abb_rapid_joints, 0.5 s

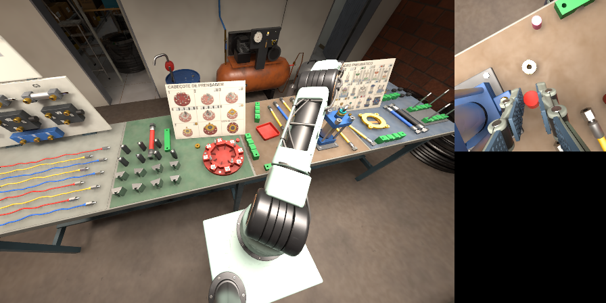R joints 37 67 -22 45 10 86 -36, 427 -461 113, -30 8 -95, 25 97 1, 20. Torso joints 439. Base. Camera -11 117 704, 56 -15 -82, -26 -97 0
MoveAbsJ [37.3,67.3,-21.5,44.5,10.1,85.6,-36.4], vmax, fine, tool0;
g_MoveTo 20.3;
Set_torso [438.8];
Set_base [0.0,0.0,0.0];

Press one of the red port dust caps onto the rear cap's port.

MoveAbsJ [29.8,72.7,-23.7,41.5,-5.1,84.5,-58.8], vmax, fine, tool0;
g_MoveTo 9.5;
Set_base [0.0,0.1,0.0];
